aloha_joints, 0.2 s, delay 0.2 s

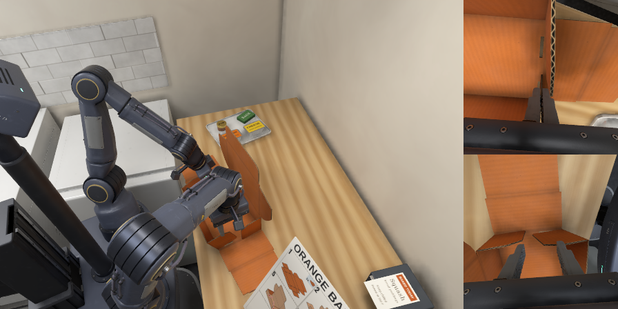R joints -15 17 11 111 -24 63 -52, 371 -114 100, 0 0 -100, -100 -1 0, 48. L joints -28 17 -8 125 -47 32 56, 412 128 51, 36 0 -93, 1 100 0, 2. Torso joints 500. Base. Camera 209 -588 933, 26 65 -72, 90 -43 -6
[-0.489, 0.303, -0.134, 2.185, -0.819, 0.564, 0.976, 0.02, -0.262, 0.296, 0.193, 1.946, -0.416, 1.106, -0.901, 0.44, 0.500, 0.000, 0.000, 0.000]

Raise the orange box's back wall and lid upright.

[-0.477, 0.324, -0.131, 2.178, -0.806, 0.561, 0.954, 0.22, -0.243, 0.366, 0.176, 1.893, -0.437, 1.080, -0.919, 0.44, 0.500, 0.000, 0.000, 0.000]
